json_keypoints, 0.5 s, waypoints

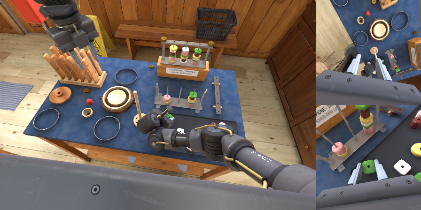R 496 -7 40, 57 -42 -71, -60 -80 0, 35. L 466 280 421, 0 0 -100, 78 -62 0, 44. Base. Head 7 58. Camera 118 9 756, 53 6 -85, 12 -99 0
{"right": {"points": [427.6, 43.0, 124.6, 512.4, 14.7, 39.8, 479.2, -29.7, 39.6]}, "left": {"points": [466.3, 280.4, 540.9, 491.4, 260.3, 420.9, 441.0, 300.3, 420.9]}, "base": [0.0, 0.0, 0.000], "head": [0.122, 1.012]}

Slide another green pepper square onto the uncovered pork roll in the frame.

{"right": {"points": [498.5, 17.5, 261.3, 584.3, 36.8, 176.1, 581.1, -12.6, 175.9]}, "left": {"points": [466.7, 280.0, 540.7, 491.8, 260.0, 420.6, 441.5, 300.0, 420.7]}, "head": [0.121, 1.012]}
